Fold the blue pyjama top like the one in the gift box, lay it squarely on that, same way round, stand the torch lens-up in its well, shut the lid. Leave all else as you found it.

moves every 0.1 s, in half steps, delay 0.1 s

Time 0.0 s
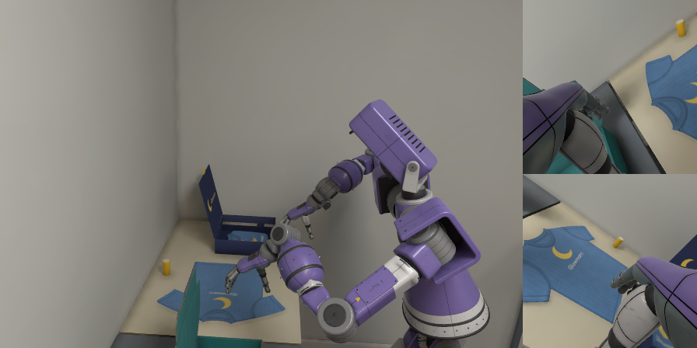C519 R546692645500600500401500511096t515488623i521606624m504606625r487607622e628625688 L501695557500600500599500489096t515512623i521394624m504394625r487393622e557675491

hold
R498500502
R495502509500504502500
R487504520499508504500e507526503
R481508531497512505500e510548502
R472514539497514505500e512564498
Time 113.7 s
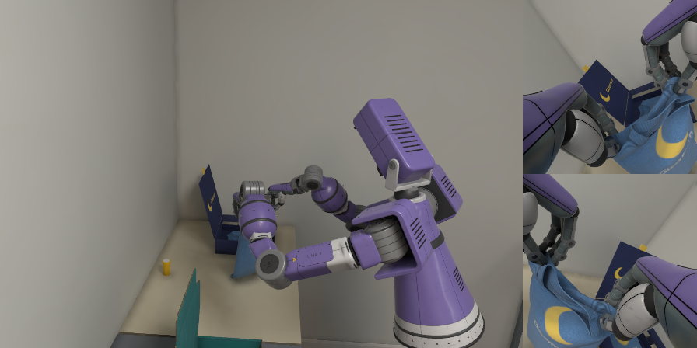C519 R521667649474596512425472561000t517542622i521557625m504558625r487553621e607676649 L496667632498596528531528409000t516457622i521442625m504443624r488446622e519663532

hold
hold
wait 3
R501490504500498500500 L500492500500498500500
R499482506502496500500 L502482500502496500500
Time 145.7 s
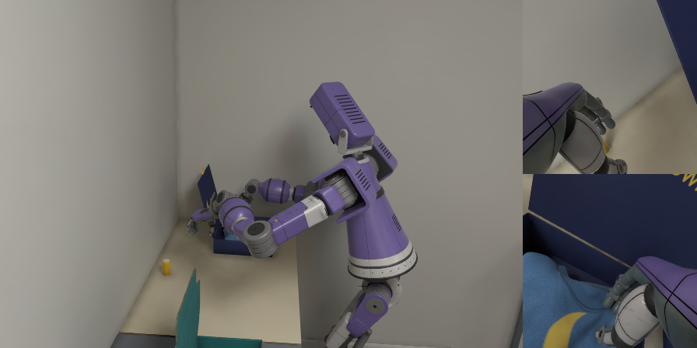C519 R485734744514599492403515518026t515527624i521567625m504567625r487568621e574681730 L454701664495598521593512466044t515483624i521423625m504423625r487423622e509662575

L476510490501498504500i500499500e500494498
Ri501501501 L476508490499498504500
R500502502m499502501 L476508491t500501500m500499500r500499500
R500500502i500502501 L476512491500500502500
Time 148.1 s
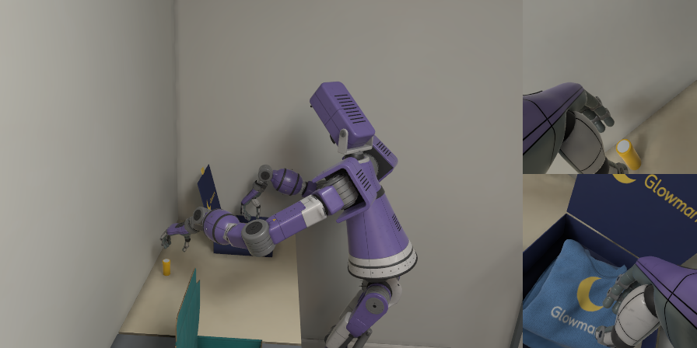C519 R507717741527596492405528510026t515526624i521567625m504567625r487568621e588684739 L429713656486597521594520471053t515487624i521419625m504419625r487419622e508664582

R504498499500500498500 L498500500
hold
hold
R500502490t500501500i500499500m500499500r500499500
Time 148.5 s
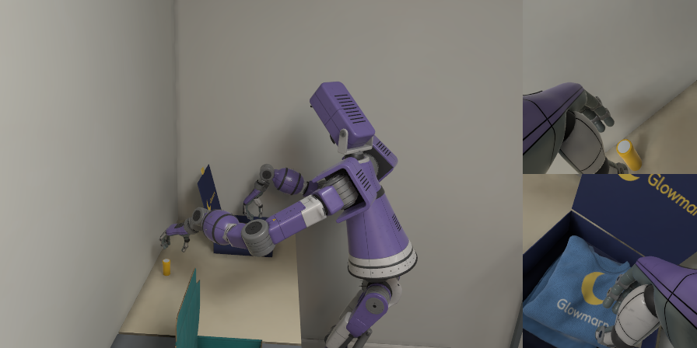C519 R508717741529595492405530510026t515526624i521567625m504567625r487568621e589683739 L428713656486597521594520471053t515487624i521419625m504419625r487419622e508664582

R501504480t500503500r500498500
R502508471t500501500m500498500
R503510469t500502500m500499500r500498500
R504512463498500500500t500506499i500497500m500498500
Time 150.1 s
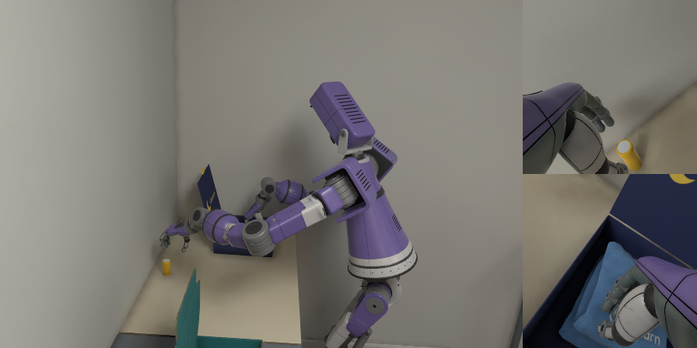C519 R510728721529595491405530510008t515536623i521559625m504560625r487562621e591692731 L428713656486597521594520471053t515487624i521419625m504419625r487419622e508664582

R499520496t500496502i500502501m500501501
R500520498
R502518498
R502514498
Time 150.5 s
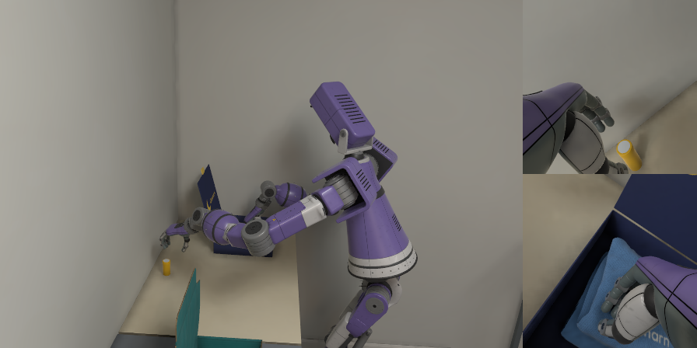C519 R510731720529595491405530510011t515534624i521560625m504561625r487562621e592692730 L428713656486597521594520471053t515487624i521419625m504419625r487419622e508664582

R499510496
R501508496
R503504495
R505502495
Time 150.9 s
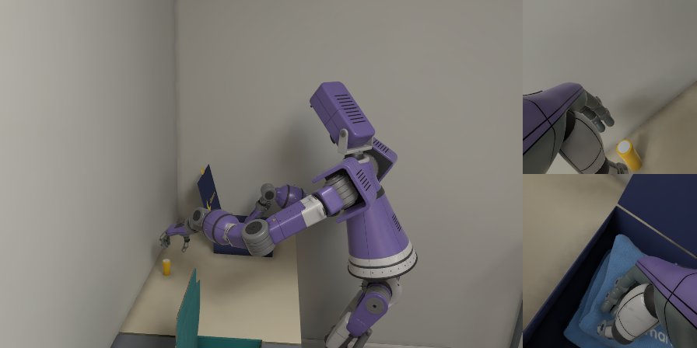C519 R510734720529595491405530510013t515533625i521560625m504561626r487562621e592693729 L428713656486597521594520471053t515487624i521419625m504419625r487419622e508664582

R507504493
R507504493
R507504493
R509502493m501501500
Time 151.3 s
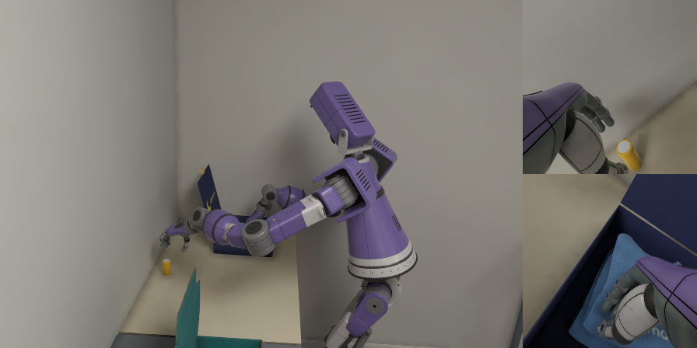C519 R511734718529595491405529510013t515533625i521561625m504561626r487562621e594694729 L428713656486597521594520471053t515487624i521419625m504419625r487419622e508664582

R509502493
R509502495
R507504495
R506504497
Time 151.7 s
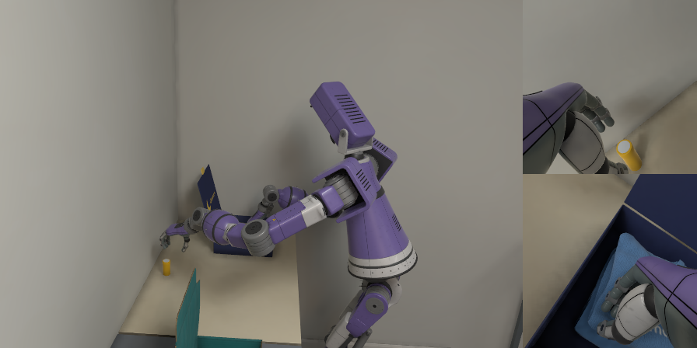C519 R513735717529595491405529510013t515533625i521561625m505561625r487562621e595695728 L428713656486597521594520471053t515487624i521419625m504419625r487419622e508664582

R506504497
R506504497m499500500
R504506497
R502508498
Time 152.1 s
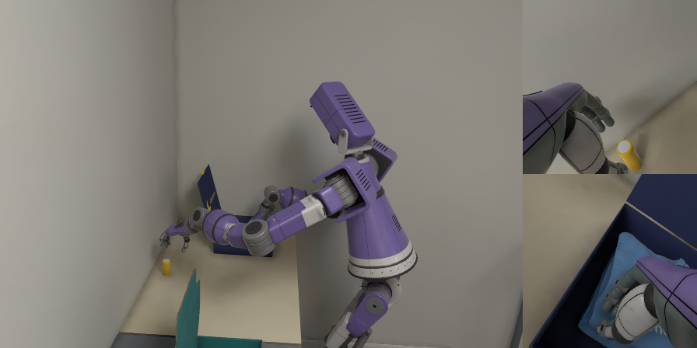C519 R514735716528595491405529510013t515533625i521561625m504561625r487562621e596695728 L428713656486597521594520471053t515487624i521419625m504419625r487419622e508664582

R502510500r500500501
R504510499r500500501
R504510499i500501500
hold
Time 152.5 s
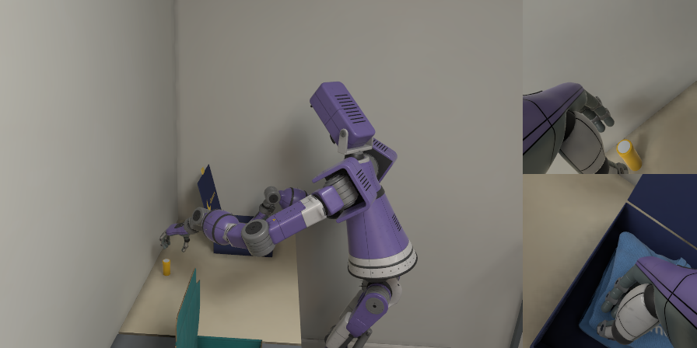C519 R514736716528596491405529510013t515533625i521560625m504560625r487561622e596695728 L428713655486597521594520471053t515487624i521419625m504419625r487419622e508664582

Ri500502500m500501501
R504502499
R502494502i501503501r500502500
R502484502m500502501
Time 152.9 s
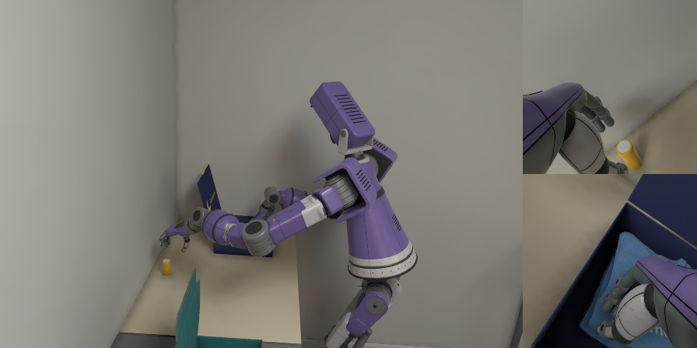C519 R514736716528596492405529510012t515533625i521560625m504560624r488560622e597695728 L428713655486597521594520471053t515487624i521419625m504419625r487419622e508664582

R500474502m500502501r500502500
R498466502 L500500500
R498464502i499499500m501500500r500499500
R498468502m500499500r500499500
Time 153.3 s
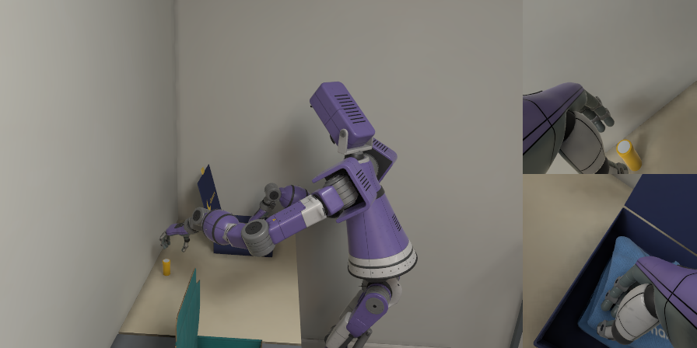C519 R514730716529595491405529510015t515533625i522562626m504562626r487562622e595694729 L428713656486597521594520471053t515487624i521419625m504419625r487419622e508664582

R498472502
R499482506
R500486512
R499490522
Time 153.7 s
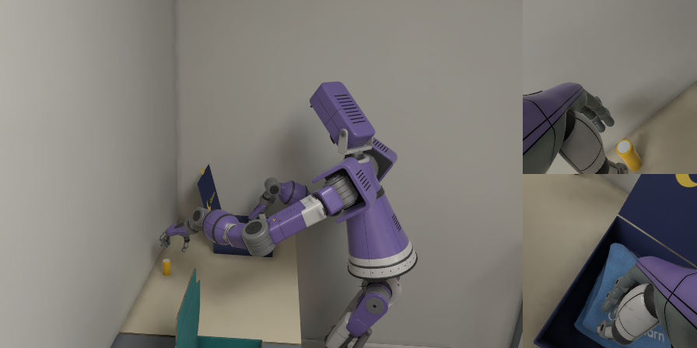C519 R514725717529595491405529510014t515533625i521561626m504561626r488561622e594693730 L428713656486597521594520471053t515487624i521419625m504419625r487419622e508664582

R497490531
R496492539
R497492543
R499492545
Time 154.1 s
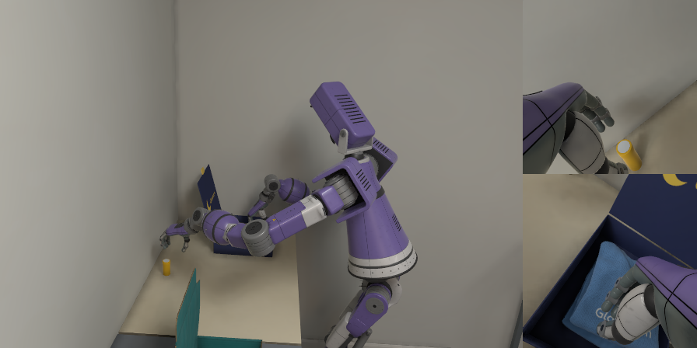C519 R514723724529595491405530510014t515533625i521561626m504561626r488561622e594691734 L428713656486597521594520471053t515487624i521419625m504419625r487419622e508664582

R499494547
R499494545
R498496543
R497496535
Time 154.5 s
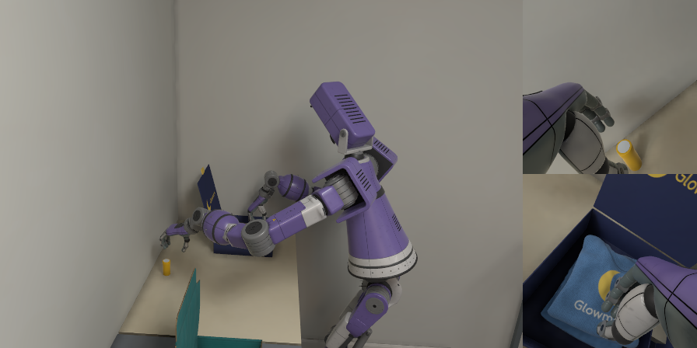C519 R513722733529595491405529510014t515533625i521561626m504561626r488561622e594688737 L428713656486597521594520471053t515487624i521419625m504419625r487419622e508664582

R498498529
R498500516
hold
R500500500
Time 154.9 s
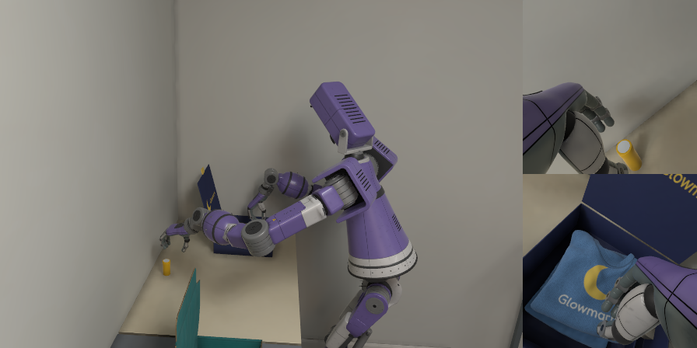C519 R513721738529595491405530510014t515533625i521561626m504561626r488561622e594687738 L428713656486597521594520471053t515487624i521419625m504419625r487419622e508664582

hold
hold
R500506502 L498500500
R499514504 L496502501500498498500m500501500
R499522506 L494504503
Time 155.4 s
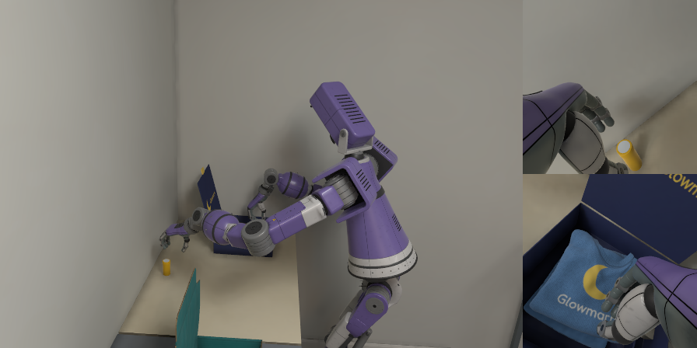C519 R513723739529595491405529510014t515533625i521561626m504561626r488561622e594687738 L428714656486597520594519471053t515487624i521419625m504419625r487419622e508664583

R499524506 L492504503500496498500i500501500r500501500
R499526508 L490504503499496496500
R497526509 L490504503499496496500t500499500
R499528506 L490506503499496496500
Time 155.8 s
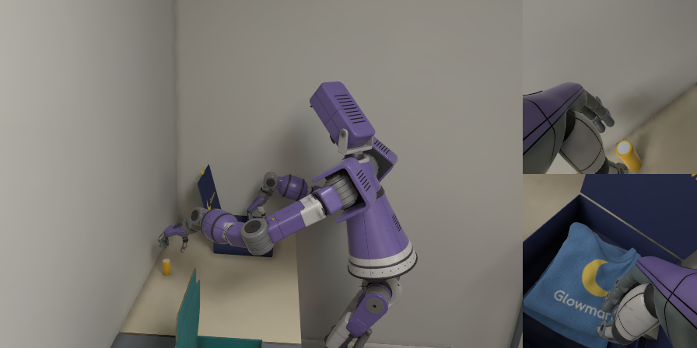C519 R513728740529595491405530510014t515533625i521561626m504561626r488561622e595688738 L426714656488597520595517474052t515487624i521420625m504420625r487419622e507664585

R499526506 L490506503499496496500t500498500i500501500
R499520504 L490506503499496496500t500499500m500501500
R499516504 L489506506499496496500r500501500
R500512500 L488508504501496496500
